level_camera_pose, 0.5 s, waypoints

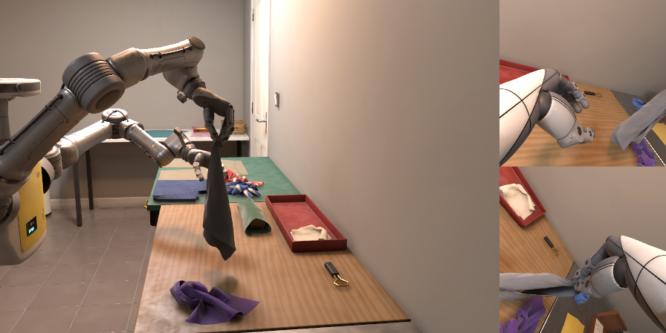R -84 193 1234, 4 86 -50, 99 2 11, 0, tips 18 47 135, 26 53 135, 9 53 136, -11 52 132. L -130 348 1457, 10 47 -87, -99 0 -12, 35, tips 14 -25 134, 25 -76 135, 7 -76 135, -11 -76 132. Base. Camera 571, 0 21 98, 100 -1 0
R479548559504586450599502511000t500500500i500500500m500500500r500500500 L468587614510547413401500488035t500500500i500500500m500500500r500500500 B500500500

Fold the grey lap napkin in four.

R477548558486569429598520501000t504532484i494482491m497488494 L468587614510547412401500488035i500499501
